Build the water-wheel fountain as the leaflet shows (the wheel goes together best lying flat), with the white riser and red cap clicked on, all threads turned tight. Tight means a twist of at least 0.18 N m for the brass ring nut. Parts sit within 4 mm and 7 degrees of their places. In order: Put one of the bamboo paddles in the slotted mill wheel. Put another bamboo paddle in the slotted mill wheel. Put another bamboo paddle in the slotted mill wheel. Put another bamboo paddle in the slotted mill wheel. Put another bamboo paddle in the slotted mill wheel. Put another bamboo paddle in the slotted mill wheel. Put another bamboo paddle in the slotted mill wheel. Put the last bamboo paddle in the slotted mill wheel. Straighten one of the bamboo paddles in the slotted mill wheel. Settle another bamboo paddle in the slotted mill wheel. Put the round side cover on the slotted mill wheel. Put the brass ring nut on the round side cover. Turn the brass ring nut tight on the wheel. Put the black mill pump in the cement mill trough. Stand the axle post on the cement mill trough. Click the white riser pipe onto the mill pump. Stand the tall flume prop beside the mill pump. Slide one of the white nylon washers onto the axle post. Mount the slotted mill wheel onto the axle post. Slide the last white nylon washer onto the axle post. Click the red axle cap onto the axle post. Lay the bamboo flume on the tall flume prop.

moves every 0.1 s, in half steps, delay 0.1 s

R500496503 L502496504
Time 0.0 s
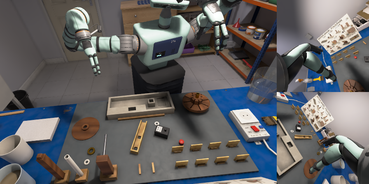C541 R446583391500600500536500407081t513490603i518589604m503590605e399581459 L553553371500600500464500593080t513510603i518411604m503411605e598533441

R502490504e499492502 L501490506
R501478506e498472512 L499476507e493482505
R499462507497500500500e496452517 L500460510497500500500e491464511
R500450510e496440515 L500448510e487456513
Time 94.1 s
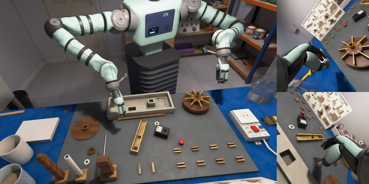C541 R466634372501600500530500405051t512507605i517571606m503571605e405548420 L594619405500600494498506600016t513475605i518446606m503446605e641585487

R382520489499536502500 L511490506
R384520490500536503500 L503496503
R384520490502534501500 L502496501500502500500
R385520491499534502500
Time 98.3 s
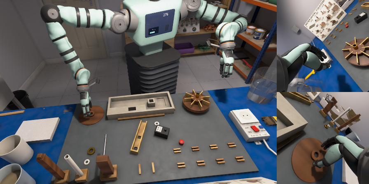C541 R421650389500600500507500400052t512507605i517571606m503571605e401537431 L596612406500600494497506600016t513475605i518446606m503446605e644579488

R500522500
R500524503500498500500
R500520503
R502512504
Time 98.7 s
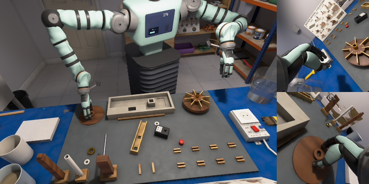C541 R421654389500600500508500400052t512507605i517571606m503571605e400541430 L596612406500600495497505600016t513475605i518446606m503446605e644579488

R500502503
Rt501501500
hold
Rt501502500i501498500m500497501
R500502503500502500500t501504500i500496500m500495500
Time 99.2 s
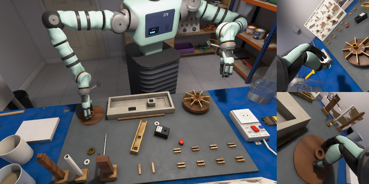C541 R421655389500600500508500400052t512507605i517571606m503571605e400543430 L596612406500600494497506600016t513475605i518446606m503446605e644579488

hold
Rt500504500i500495500m500495500
Rm500495500
Rt501504500i500495500m500495500
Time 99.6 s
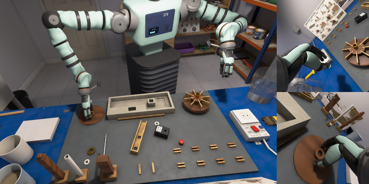C541 R421655389500600500507500400047t512508605i518569606m503567605e400543430 L596612406500600494497506600016t513475605i518446606m503446605e644579488

Rt501504500i500495500m500495500
Rt501505500m500495500
Rm500495500
Rt500505500i500495500m501500500
Rt500505500i500495500m500501500
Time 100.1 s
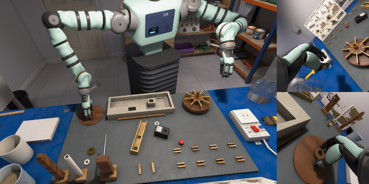C541 R421655389500600500507500400040t513511605i518566606m503561605e400543430 L596612406500600494497506600016t513475605i518446606m503446605e644579488

Rt500505500i500494500
R499500504t500505500
R500486503502498501500t500505500i500494500
R502468501502496501500t500505500i500493500
R510438503500488500500t500504499i500496499m500498499
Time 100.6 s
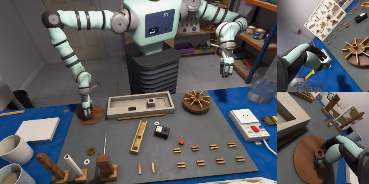C541 R421654389500600500508500400034t513515605i518562606m503562605e400542430 L596612406500600495497505600016t513475605i518446606m503446605e644579488

R526416506498476499500t501509498i500494498m500495499
R557420506500464500500t501509498i500494498m500495499e518436522
R587436507500458500500t500502501i500497501m500497501
R607460508501458498500t499500501i500499501m500496501
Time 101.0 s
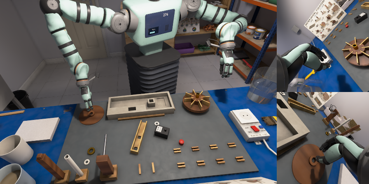C541 R427639390499600500525500403020t513524603i518554604m503558604e404528434 L596612406500600494497506600016t513475605i518446606m503446605e644579488

R619480507501458498500t499501501i500498501m500496501
R623488508501458498500t500504500i500495500m500495500
R625490509498458499500t500504500i500495500m500494500
R626488508498460499500t500504500i500494500m500494500
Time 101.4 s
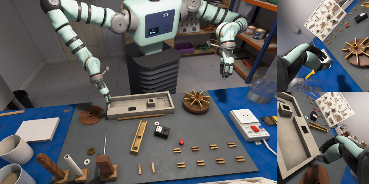C541 R452634391499600500554501416015t513525604i518551606m503553606e405529431 L596612406500600495497505600016t513475605i518446606m503446605e644579488

R625488509500460497500t500504500i500494500m500494500
R623488511500458497500t500504500i500494500m500494500
R625488509501458498500t500504500m500494499
R625488509501458498500t500504500i500497499e538606435
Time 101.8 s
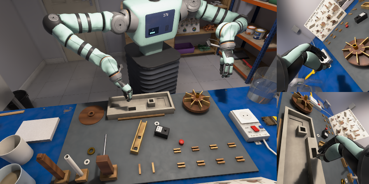C541 R479632392499600500577500436003t513530604i518545606m503546606e401549425 L596612406500600494497506600016t513475605i518446606m503446605e644579488

R623488511500458500500t500504500
R622488510498460499500t500505500m500499500
R622488510500460497500t500505498i500496498m500498499
R622488510501460498500t501512495i499490496m501496498
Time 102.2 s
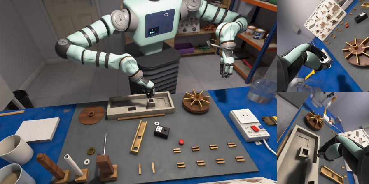C541 R506630394499600500593501463000t513533605i518543605m503542605e413570410 L596612406500600495497505600016t513475605i518446606m503446605e644579488

R622488510500460500500t501513494m501495498
R620488511498460499500t501504499i499496499m500499500
R619486510498460499500t501502499i499497499
R620486508500460497500t500501499i499498499
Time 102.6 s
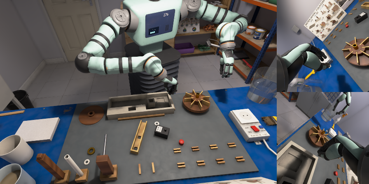C541 R530629396499600500599501490000t512536603i518542605m504540604e438580396 L596612406500600495497505600016t513475605i518446606m503446605e644579488

R620488508500462497500
R614490506500464497500i500498499
R601492506498468499500
R561502504498480499500
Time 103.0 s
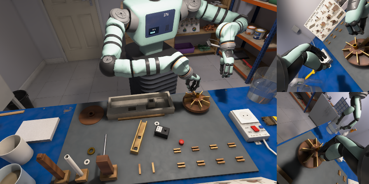C541 R557627397499600500598501521000t512534604i517542605m503540605e465581390 L597612406500600494497506600016t513475605i518446606m503446605e644579488

R520512501
R498512499500500497500
R496508499
R496504499
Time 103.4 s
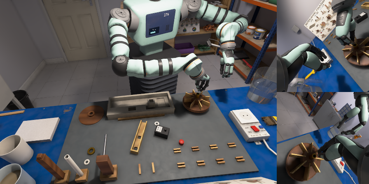C541 R569628398500600500594500534000t512534604i518542605m503540605e475583391 L597612406500600494497506600016t513475605i518446606m503446605e644579488

R497502500
hold
Rt501503500i499497499
hold
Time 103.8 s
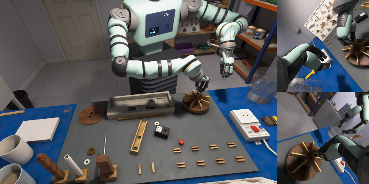C541 R569629398500600500594500533000t512534604i518542605m503540605e475584391 L597612406500600494497506600016t513475605i518446606m503446605e644579488

hold
Ri500497499
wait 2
R496496502
hold
R497498500
hold
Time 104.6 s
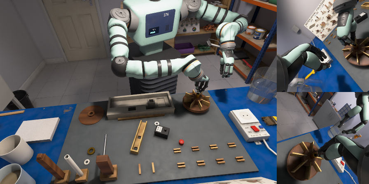C541 R568629398500600500594500533000t512534604i518542605m503540605e474583391 L597612406500600494497506600016t513475605i518446606m503446605e644579488

hold
R489482501500496500500t500500499i500501500m500503500
R472468500500492500500t500489501i501512502m500514502
R437470498500486500500t500477501i501523502m499524503
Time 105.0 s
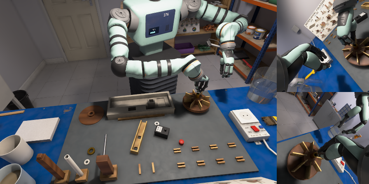C541 R568628398500600500594500534000t512534604i518542605m503541605e474583391 L597612406500600494497506600016t513475605i518446606m503446605e644579488

R404476496500480500500t501475500i500525500m500523500
R383484494502478501500
R373494494502476501500t500491499i499510498m501510498
R370500494502474501500
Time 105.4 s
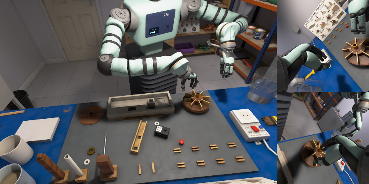C541 R549623397501600499589500546043t513510605i518567606m503566606e457579390 L597612406500600494497506600016t513475605i518446606m503446605e644579488

R373498494502474501500m500504500
R373498494502474501500
R370498494500474503500
R370498494500474503500
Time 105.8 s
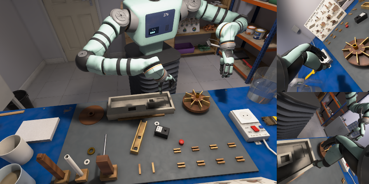C541 R521623395501600499578499562052t513507604i518572605m503572605e434576396 L596612406500600494497506600016t513475605i518446606m503446605e644579488

R372498495503474503500
R372498495503474503500
R370500494500476503500
R371502492500476503500
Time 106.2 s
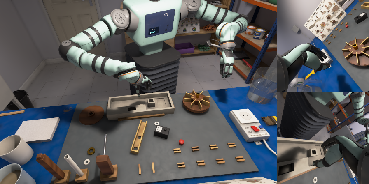C541 R493623393501600500565499576053t512507604i518572605m503572605e416567407 L596612406500600494497506600016t513475605i518446606m503446605e644579488

R373506494500474503500
R373516494500474503500
R374526495500474503500
R377536495500474503500
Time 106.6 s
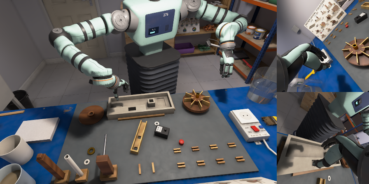C541 R465625391501600500549500587053t512507604i518572605m503572605e406557417 L596612406500600494497506600016t513475605i518446606m503446605e644579488

R380544495500474503500
R382548496500474503500
R383550497500474503500
R396552497499478502500
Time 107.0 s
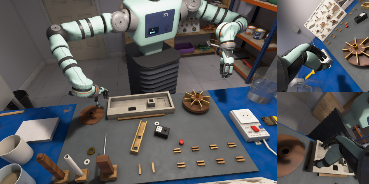C541 R439635390501600500532499595053t512507604i518572605m503572605e403556421 L596612406500600494497506600016t513475605i518446606m503446605e644579488

R413552498499482502500
R448546501499488504500
R480536502
R497520503
